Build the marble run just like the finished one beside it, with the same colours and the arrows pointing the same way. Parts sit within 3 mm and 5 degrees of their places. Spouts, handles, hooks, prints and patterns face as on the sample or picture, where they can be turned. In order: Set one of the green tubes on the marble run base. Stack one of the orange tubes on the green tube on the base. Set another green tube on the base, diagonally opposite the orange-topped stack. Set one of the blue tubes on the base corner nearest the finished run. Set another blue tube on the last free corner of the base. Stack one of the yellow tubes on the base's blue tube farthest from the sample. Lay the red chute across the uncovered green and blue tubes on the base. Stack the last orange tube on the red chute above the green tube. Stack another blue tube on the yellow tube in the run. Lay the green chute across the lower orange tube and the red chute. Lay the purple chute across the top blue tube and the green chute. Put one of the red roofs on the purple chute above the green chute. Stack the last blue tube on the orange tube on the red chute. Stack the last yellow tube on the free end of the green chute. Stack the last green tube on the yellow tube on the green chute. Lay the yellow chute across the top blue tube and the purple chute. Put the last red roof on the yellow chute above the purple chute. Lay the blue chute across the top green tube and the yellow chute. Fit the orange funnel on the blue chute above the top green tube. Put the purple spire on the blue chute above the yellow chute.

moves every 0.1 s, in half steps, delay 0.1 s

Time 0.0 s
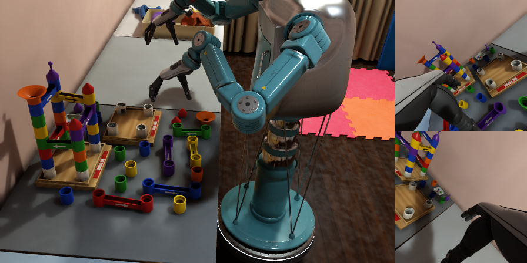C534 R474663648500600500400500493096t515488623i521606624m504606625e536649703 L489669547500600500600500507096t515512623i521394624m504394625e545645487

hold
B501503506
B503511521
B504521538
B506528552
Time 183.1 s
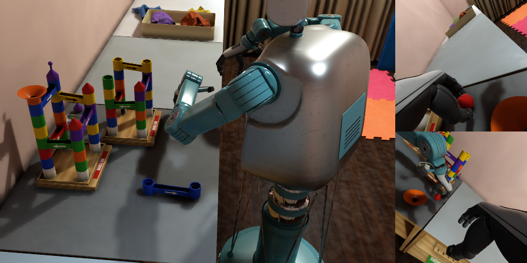C534 R546691640500600500401500515057t515511624i521582626m504583626e641640650 L497723613500600500545500411031t515478624i521431625m504432625e500680519

L493418500t501485497
L482402497i499510498
L472396494t502484497m500505499
L469396492i499511498
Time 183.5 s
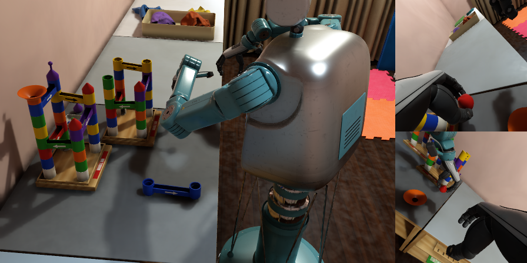C534 R546691640500600500401500515057t515511624i521582626m504583626e641640650 L494705613500600501545501411031t515478624i521431625m504432625e496675520

L469394492e466450512
L472394491e468444513
L472394491
L466396489
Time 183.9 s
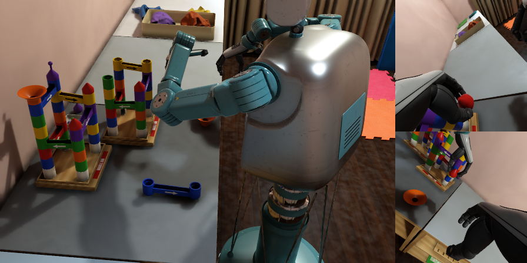C534 R546691640500600500401500515057t515511624i521582626m504583626e641640650 L488683611500600500545501411031t515478624i521431626m504432625e489665522

L457398490500502500500
L444408488e464426498
L431420486500498500500e464426491
L424436485
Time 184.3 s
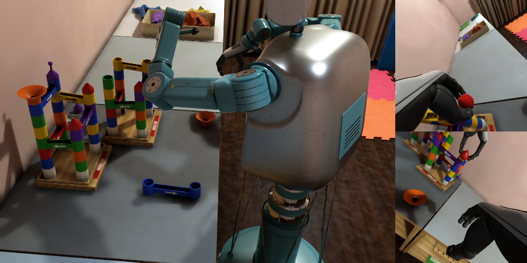C534 R546691640500600500401500515057t515511624i521582626m504583626e641640650 L478663609500600500544500410031t515478624i521431626m504432625e483652524

L430458487
L444480491
L460498493
L478506496
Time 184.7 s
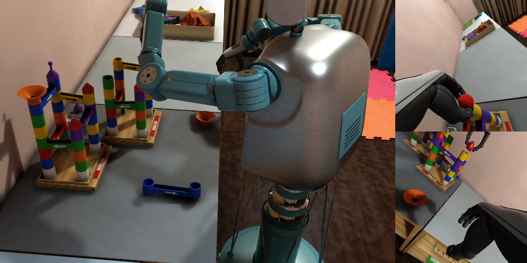C534 R546691640500600500401500515057t515511624i521582626m504583626e641640650 L465655606500600500545500411031t515478624i521431626m504432625e479643522

L490506500
L497504500
hold
hold
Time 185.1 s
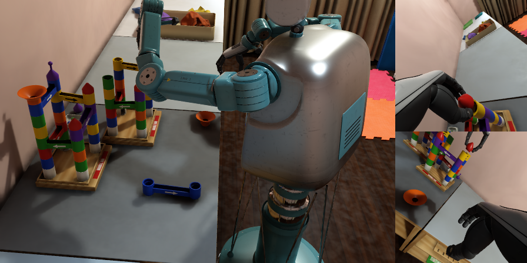C534 R546691640500600500401500515057t515511624i521582626m504583626e641640650 L462656606500600500545500411031t515478624i521431626m504432625e479643521

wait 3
L500504497498500499500
L498508496
L498512496
L500514497t500485497i500511497m501505498
